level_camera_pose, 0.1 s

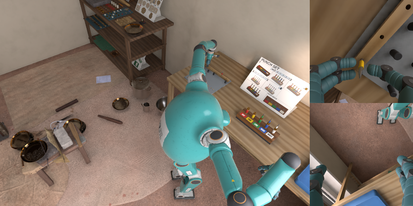R 572 1067 411, 0 100 0, -7 0 100, 126, tips 0 -75 146, 12 74 147, -12 74 147. L 501 1264 1600, 2 100 6, -30 6 -95, 17, tips 0 18 130, 12 -17 130, -12 -17 131. Base. Camera 1306, 0 75 66, 100 0 0
R643767353500600500493500600126t500500500i500500500m500500500 L625816650502600506470506405017t500500500i500500500m500500500 B500500500

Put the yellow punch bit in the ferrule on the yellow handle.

L625816650502600506470506405008t500494500i500505500m500504500
